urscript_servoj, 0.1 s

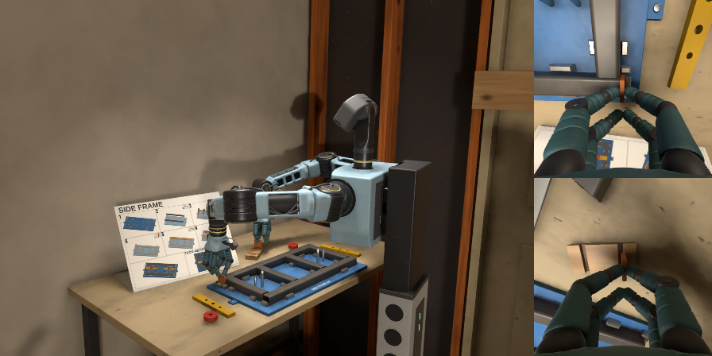R joints 95 27 -107 87 -85 75 -47, 506 -97 908, 0 0 -100, 28 -96 0, 0, tips 18 -6 130, 19 10 131, -19 6 130, -19 -4 130. L joints 102 62 -115 110 -90 74 125, 449 277 909, 1 0 -100, 19 98 0, 4, tips 18 9 131, 19 -11 131, -19 -7 130, -19 7 130. Torso joints 705. Base. Camera -485 1487 1531, 51 -84 -19, -85 -52 1
servoj([1.6524, 0.4656, -1.8720, 1.5155, -1.4820, 1.3115, -0.8247]) # right
rq_move(255) # right
set_thumb([0.018, -0.006, 0.130]) # right
set_index([0.019, 0.010, 0.131]) # right
set_middle([-0.019, 0.006, 0.130]) # right
set_ring([-0.019, -0.004, 0.130]) # right
servoj([1.7808, 1.0876, -2.0120, 1.9136, -1.5763, 1.2902, 2.1843]) # left
rq_move(246) # left
set_thumb([0.018, 0.009, 0.131]) # left
set_index([0.019, -0.011, 0.131]) # left
set_middle([-0.019, -0.007, 0.130]) # left
set_ring([-0.019, 0.007, 0.130]) # left
set_torso([0.705])
set_base([0.000, 0.000, 0.0000])

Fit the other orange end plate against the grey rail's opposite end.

servoj([1.7061, 0.6034, -1.8707, 1.6517, -1.4761, 1.3420, -0.7356]) # right
set_thumb([0.018, 0.017, 0.116]) # right
set_index([0.019, -0.026, 0.106]) # right
set_middle([-0.019, -0.026, 0.107]) # right
set_ring([-0.019, 0.028, 0.105]) # right
servoj([1.7916, 1.0914, -2.0048, 1.9186, -1.5685, 1.3047, 2.1840]) # left
rq_move(238) # left
set_thumb([0.018, 0.010, 0.130]) # left
set_index([0.019, -0.012, 0.130]) # left
set_middle([-0.019, -0.008, 0.130]) # left
set_ring([-0.019, 0.009, 0.130]) # left
set_base([0.000, 0.000, -0.0001])
